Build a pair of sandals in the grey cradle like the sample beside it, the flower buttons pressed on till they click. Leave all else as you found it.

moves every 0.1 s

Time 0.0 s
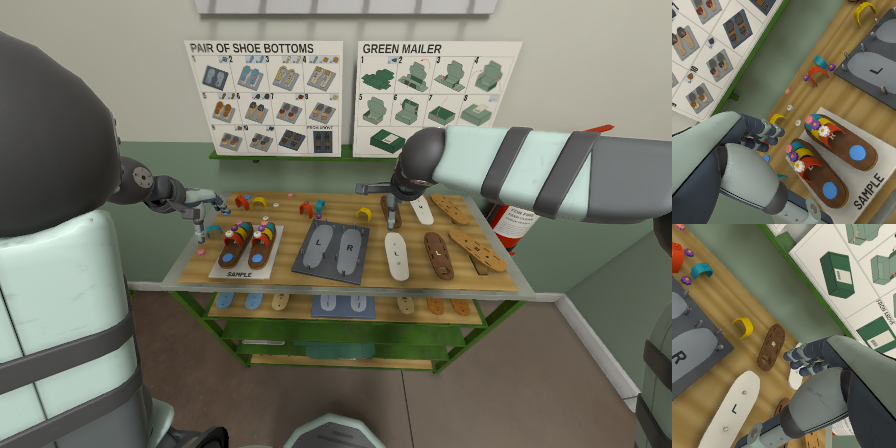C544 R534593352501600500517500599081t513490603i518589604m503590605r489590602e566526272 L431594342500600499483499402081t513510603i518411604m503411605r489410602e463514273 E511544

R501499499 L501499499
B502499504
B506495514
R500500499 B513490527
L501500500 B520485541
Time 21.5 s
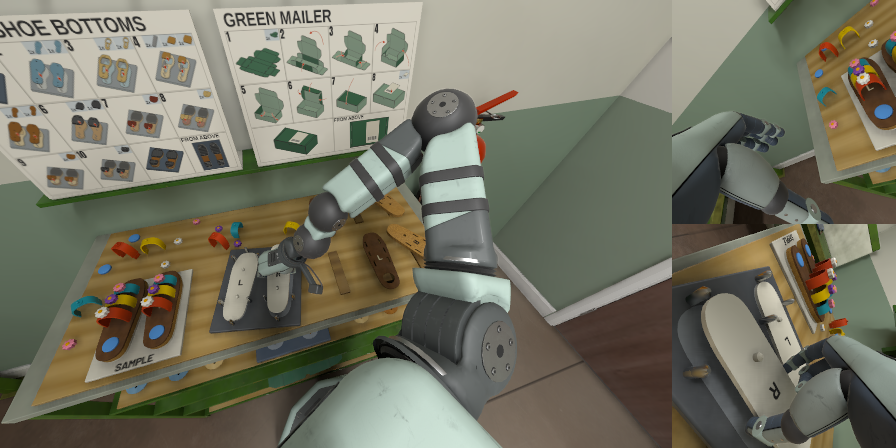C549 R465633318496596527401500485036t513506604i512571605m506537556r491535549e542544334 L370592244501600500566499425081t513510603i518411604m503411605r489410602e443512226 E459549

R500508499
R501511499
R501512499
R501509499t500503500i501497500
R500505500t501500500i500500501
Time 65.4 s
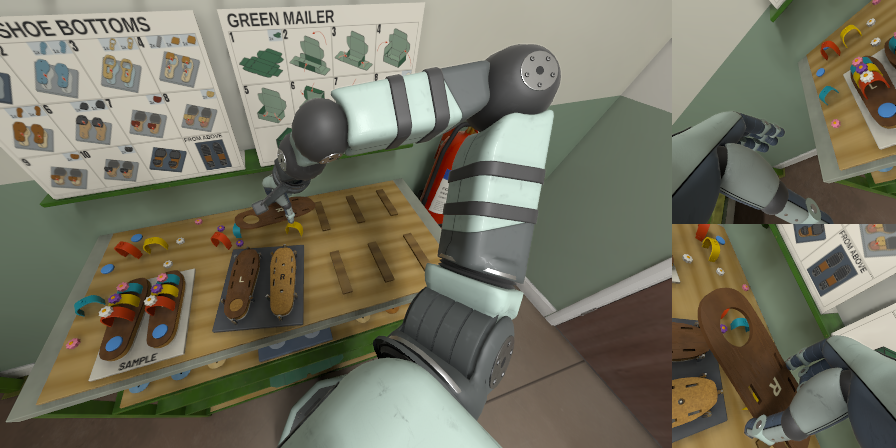C549 R471593336500600500433501575039t512505605i513576607m506538553r492536547e552529322 L370592244501600500567499425081t513510603i518411604m503411605r489410602e443512226 E459549

B503507500
B504508500
B504509500
B504509500
B504509500
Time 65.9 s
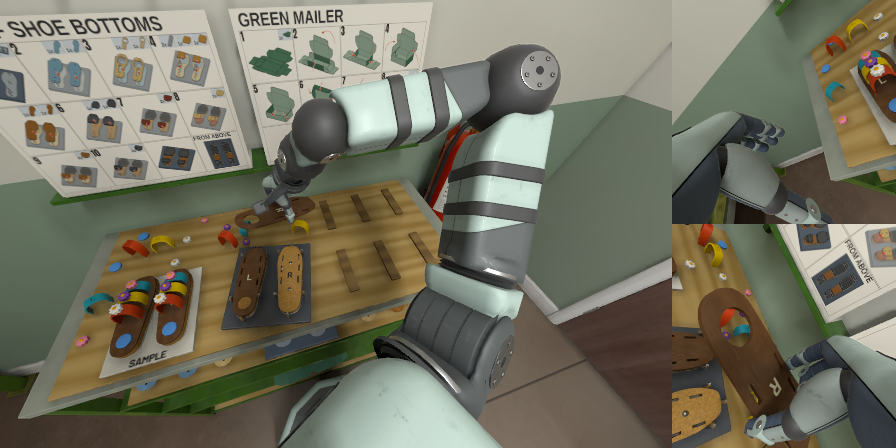C549 R471593336500600500433501575039t512505605i513576607m506538553r492536547e552529322 L370592244501600500567499425081t513510603i518411604m503411605r489410602e443512226 E459549

B504509500
B505510500
B505510500
B504509500
B504509500
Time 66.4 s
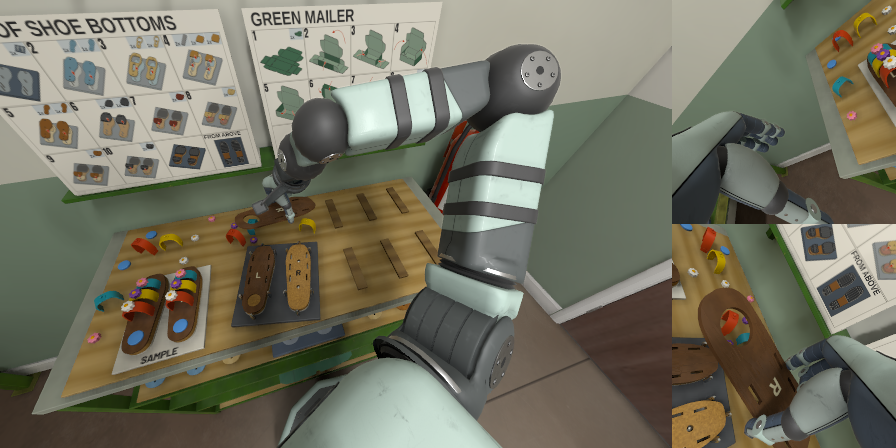C549 R471593336500600500433501575039t512505605i513576607m506538553r492536547e553529322 L370592244501600500566499425081t513510603i518411604m503411605r489410602e444512226 E459549

B504508501
B504507500
B503506500
Rt501512500 B502506500
B502505500
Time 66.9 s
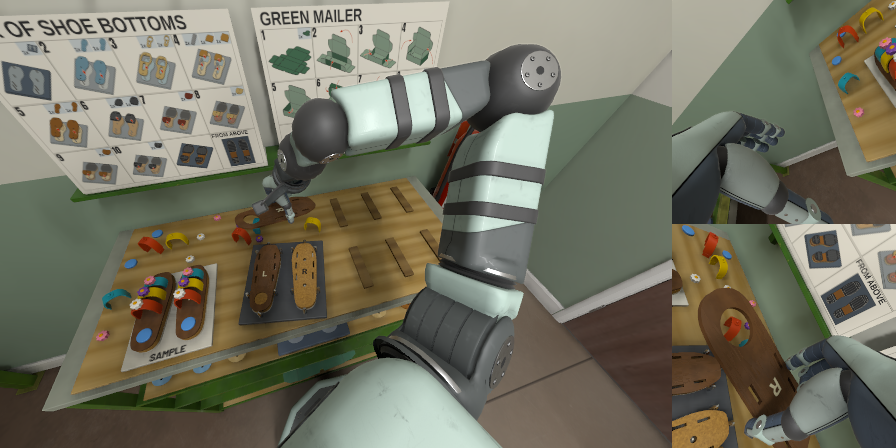C549 R471593336500600499433501575039t513505605i513576607m506538553r492536547e553529322 L370592244501600500566499425081t513510603i518411604m503411605r489410602e443512226 E459549

B501503500
B501502500
hold
hold
B501502500
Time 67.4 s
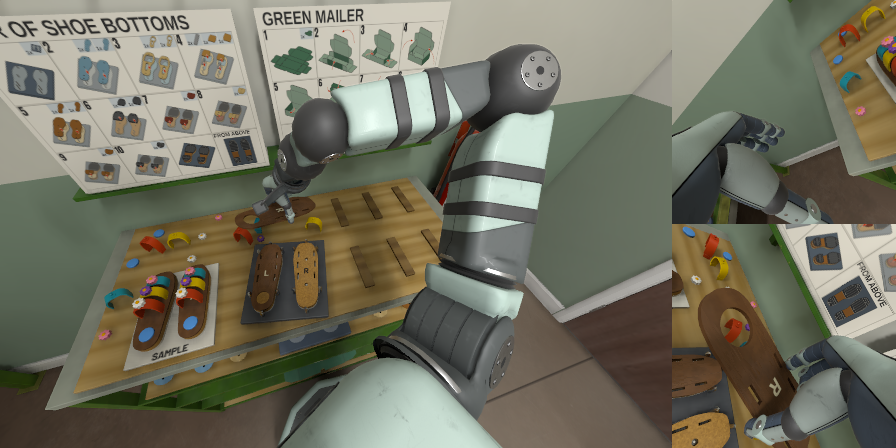C549 R471593336500600500433501575039t513505605i513576607m506538553r492536547e552529322 L370592244501600500566499425081t513510603i518411604m503411605r489410602e443512226 E459549

Rt501512501 B502503500
B502505500
B502506500
Rt501513500 B503507500
B504507500
